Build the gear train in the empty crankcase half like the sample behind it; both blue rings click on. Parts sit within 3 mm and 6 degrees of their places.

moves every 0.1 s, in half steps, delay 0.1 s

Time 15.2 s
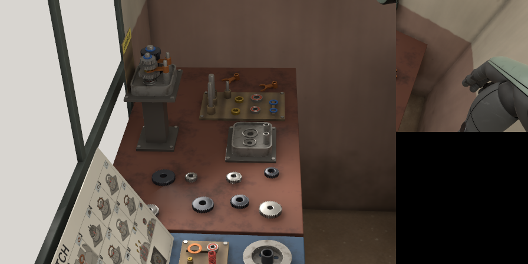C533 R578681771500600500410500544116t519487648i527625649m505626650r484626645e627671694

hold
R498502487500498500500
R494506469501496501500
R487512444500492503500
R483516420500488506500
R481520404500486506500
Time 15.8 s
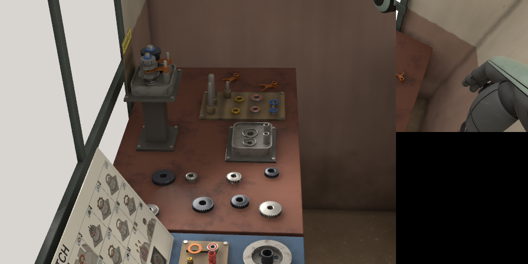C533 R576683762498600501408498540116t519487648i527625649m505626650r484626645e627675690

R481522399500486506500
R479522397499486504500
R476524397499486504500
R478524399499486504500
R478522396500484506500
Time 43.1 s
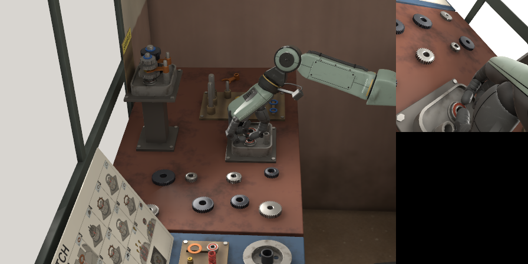C533 R522760638498600500404498472000t522542624i525570626m508552586r487548577e630713623

R517536502m500500496r500500497
R516528501m500500496r500500497
R516520501m500500496r500501497
R513512501m500500496r500501497
R511504500m500501497
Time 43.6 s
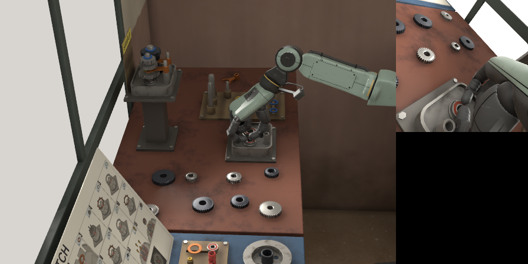C533 R523760638499600499404499472000t522545625i525571626m508553579r487549571e631714622

R508496500r500501498
R503488500t500499502r500502499
R497480500t500497502i499503502m500500507r500499507
R496478499i499503502r500499507
R497484500m500500507r500499507
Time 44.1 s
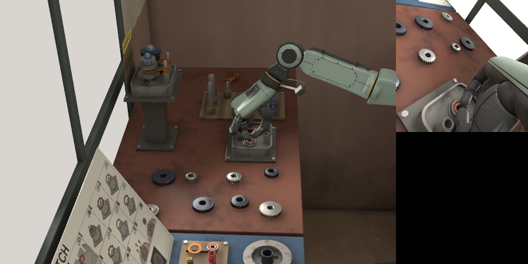C533 R524757638500600500404500472000t522543628i525570629m508553579r487550571e631714622

Rm500501504r500499505
R500500500m500500503
Rm500500503
R500492500
R500474500m500500502
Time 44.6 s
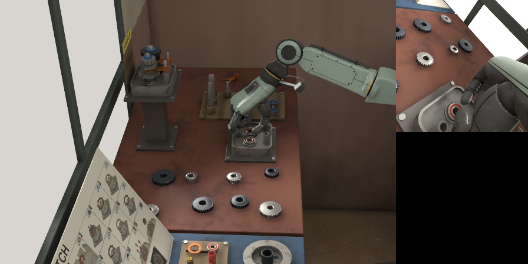C533 R523755638500600500404500472004t522540628i524573631m508553587r487548580e630714623

R500460500m500499501
R500458500
R500470500
R500486500
hold
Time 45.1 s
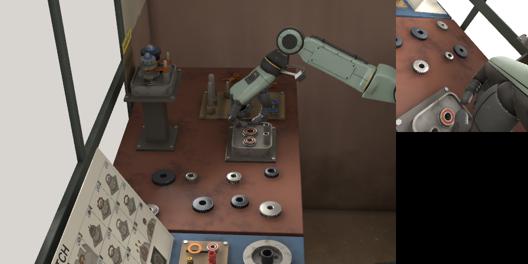C533 R524746638500600500404500472003t522540628i524573631m508552589r487548580e629713623

hold
hold
Rt500497505i499505506m499500504
Rt500487514i497519517m499502521
Rt501468520i502537519m498525547
Rt498457514i508543510m499562553
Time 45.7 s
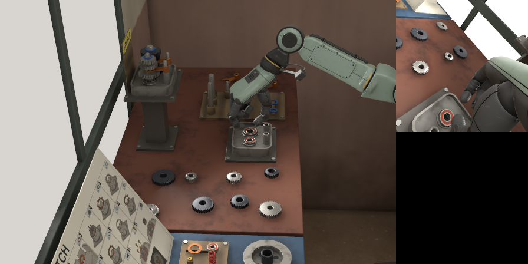C533 R524746638500600500404500472032t522525644i522595649m507556616r487548580e628713623

Rt500465505i508526502m501563535
Rt498480498i505509499m502544510
Rt498491498i502504499m502520500
hold
hold
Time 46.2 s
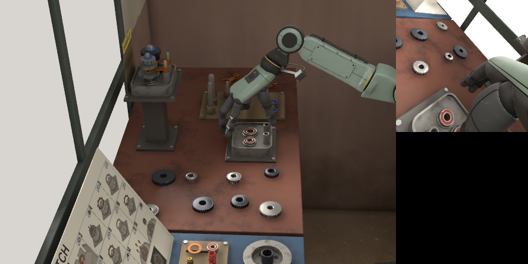C533 R524746638500600500404500472116t520487647i531624650m508625650r487548580e628713623

R496486510t500503501i500499500m500499500
R491474521t500507502i500495501m500495500
R481474546t500509501i500492500m500491500
R472480570500502500500t500510500i500493499m500490500
R465480586t500510500m500490500
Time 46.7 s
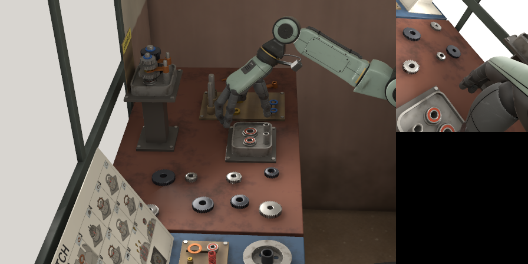C533 R521741645500600500404500472102t519496649i530614652m508618650r487548580e624713626

R464480590t500510500i500495499m500490500
R465478591501502499500t500510500i500493500m500489500
R465478591t500510500i501491500m500489500
R467480590t500510500i500490500m500489500
R464482590501502501500t500509500i500490500m500489500
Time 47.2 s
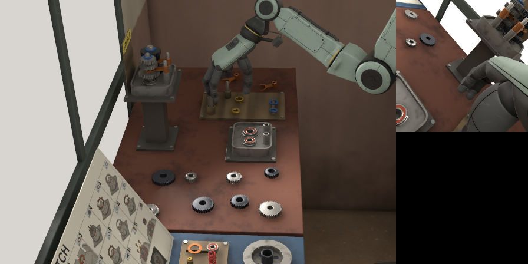C533 R510735673500600499404500473069t520513649i531601650m508600650r487548580e605707641

R464484590t500509500i500490500m500489500
R464488590t500509500i500489500m500489500
R465492586500502500500t500509500i500489500m500490500
R471494577t500509500i500494500m500495500
R477496559503502500500t500503500i500494500m500496500
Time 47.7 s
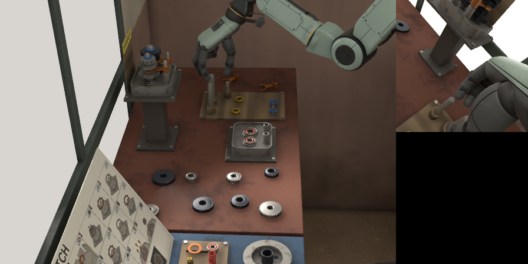C533 R501732696500600499403500474039t519527649i531585650m508583650r487548580e592696657

R485498539t500504500i500496500
R493498519t500503499i500497499m500497499
Rt500508498i500496499m500496499r500500497
Rt500501500i500499500m500499500r499500500
Rm500501500r500500501
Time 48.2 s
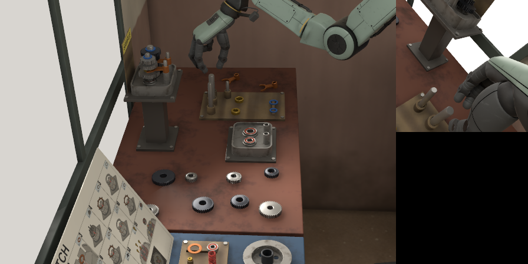C533 R499732702500600500403500475027t520534648i531580649m508579649r487548578e590694660

R500502497
R500514494m500501500
R500528489
R501542487
R501546490
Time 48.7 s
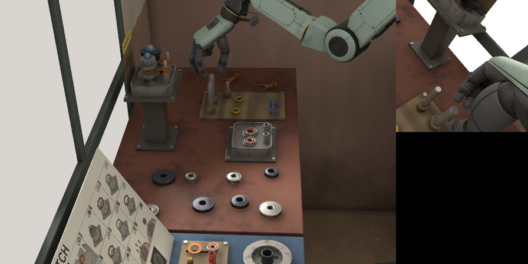C533 R499738700501600500403501475031t519531649i531580650m508581650r487548580e591695658

R498536496
R499524499
R500512500
hold
hold
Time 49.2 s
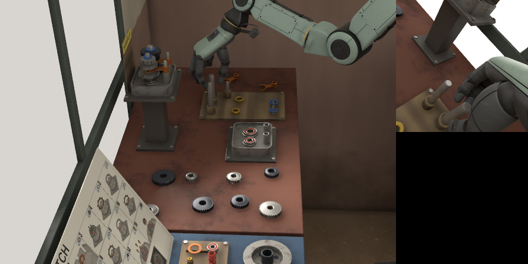C533 R499743699500600500403500475031t519531649i531580650m508581650r487548580e592696657

Rt500502500i500498500m500499500
Rt500506500i500495500m500496500
Ri500495500m500496500
Rt500505500i500495500m500495500
Rt500505500i500495500m500495500
Rt500505500i500495500m500495500
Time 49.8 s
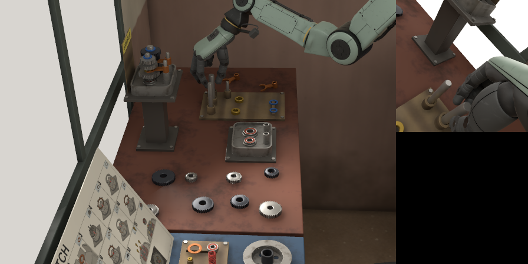C533 R499743699500600500403500475018t520538649i531574650m508576650r487548580e592696657

Rt500505500i500494500m500495500
Rt500505500i500494500m500495500
Rt500501499i500498499m500499500
Rt501507498i499497499m500498499r500500499
Rt502513496i499495498m500496498r500500496
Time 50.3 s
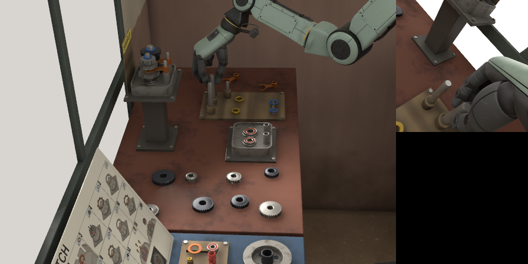C533 R499743699500600500403500475011t519540649i531569650m508571650r487548580e592696657

Rt502517495i498492497m499494497
Rr500500496
Rt502516495i498491497m499493497r500500497
Rm500493497r500500497
Rr500500497
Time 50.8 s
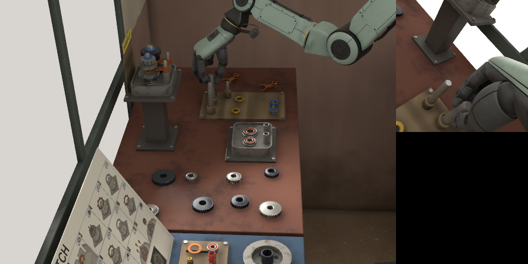C533 R499744699500600500403500475008t519543649i531569650m507570649r487548574e592696657

Rr500501497
R500496500r500501497
R500482500
R500466500r500501498
R503450497
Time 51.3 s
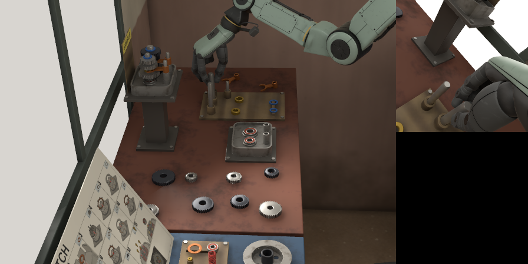C533 R499740699500600500403500475008t519543649i531569650m508570649r487550569e592696657

R508444491
R530454471r499502499
R554470446
R566486430
R569494425
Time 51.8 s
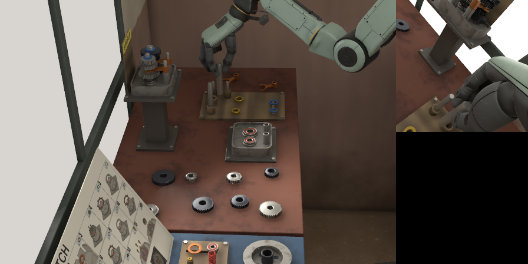C533 R507730691500600501403500475008t519543649i531569650m508570649r486552568e596700653

R566500419
R559502415
R549502408
R537500403
R523500403
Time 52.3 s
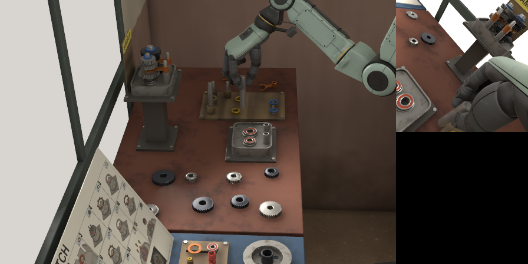C533 R523730665500600501403500475008t519543649i531569650m508570649r486552568e615711635

R512500412
R505500433
R502500458
R501500479
hold
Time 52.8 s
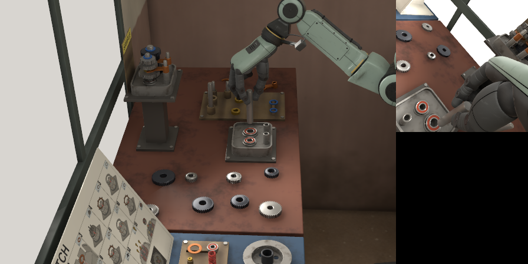C533 R525730650500600501403501475008t519543649i531569650m508570649r486552568e621712628

R500498500
hold
R500500500
R501510496
R500520492
R501524493
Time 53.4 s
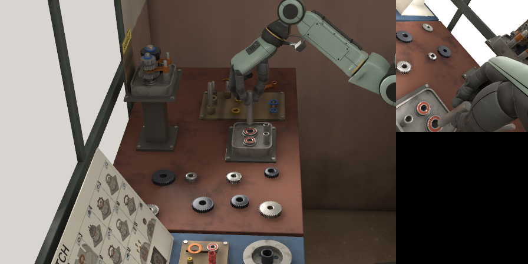C533 R525731649500600500403500475008t519543649i531569650m508570649r486552568e621712628

R501524496
R500518500
R500514500
hold
hold
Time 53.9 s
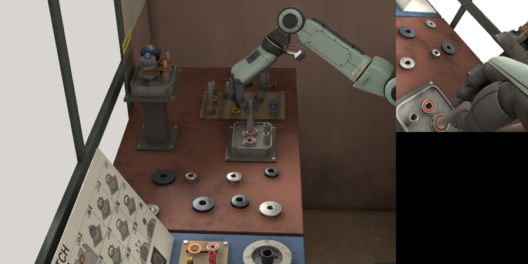C533 R525737648500600500403500475008t519543649i531569650m508570649r486552568e624713626

hold
R501510501
R501520501
R501524501
R501522501t502512496i499493497m500495498
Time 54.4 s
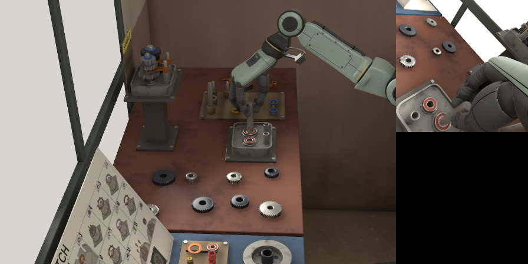C533 R525740648500600500403500475008t519543649i531569650m508570649r486552568e625713626

R501514501t501504499i500498499m500498499
R500504500t500499500i500501500m500501500
hold
Rt500499500i499501500m500501500
Rm500501500
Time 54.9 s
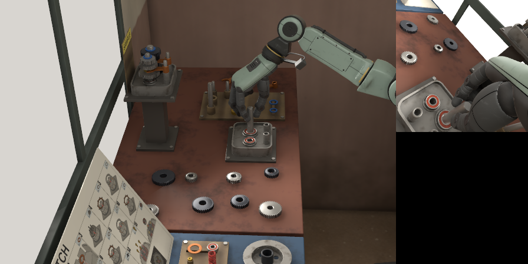C533 R525743649500600500403500475011t519541649i531570650m508571650r486552568e626713625

Rt500497500i500503500m500503500
Rt500493500i500508500m500508500r500499503
Rm500507500r500499506
Rt500497500i500504500m500503500r500499506
R500494500r500499506
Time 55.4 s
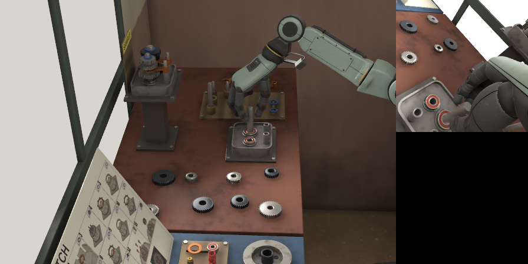C533 R525743649500600500403500475026t519534649i531578650m508579650r486551572e626713625

R500478500m500499500r501498505
R497456503t501500500r501498505
R495432509
R485426522
R466450550
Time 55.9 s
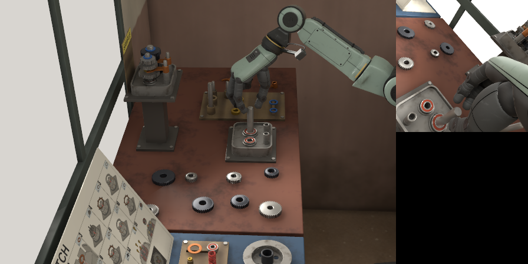C533 R524731650500600500403500475025t520534649i531578650m508578650r487548580e620712629

R449480573
R443500583
R441508585
R443512583
R444516582
